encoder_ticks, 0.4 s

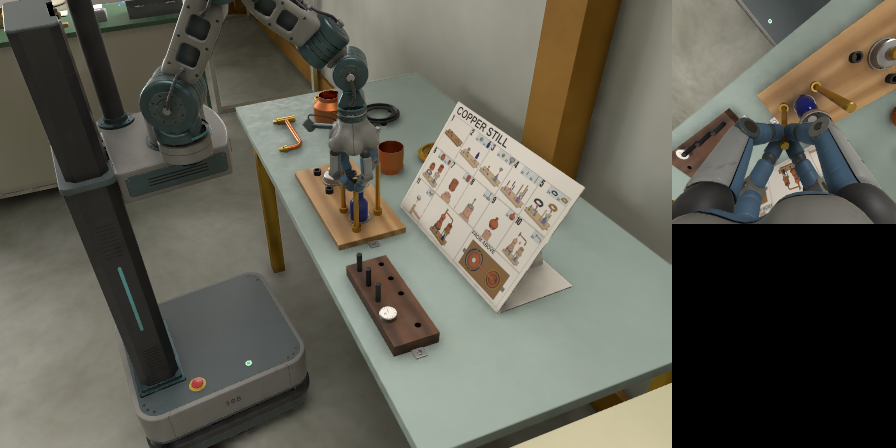R joints 95 -68 22 116 0 41 -30, 360 -324 871, 2 -1 -100, 100 5 2, 4, tips 0 -11 156, 12 0 156, 0 12 157, -11 0 157. Torso joints 578. Base. Camera -124 -1236 1534, 34 72 -60, 89 -46 -4
3132,1270,2299,3365,2047,2519,1708,4,0,-11,156,12,0,156,0,12,157,-11,0,157,578,0,0,2048

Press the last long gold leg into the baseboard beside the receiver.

3128,1275,2295,3363,2048,2528,1707,0,0,-4,152,1,0,150,0,2,151,-1,0,150,577,0,0,2048
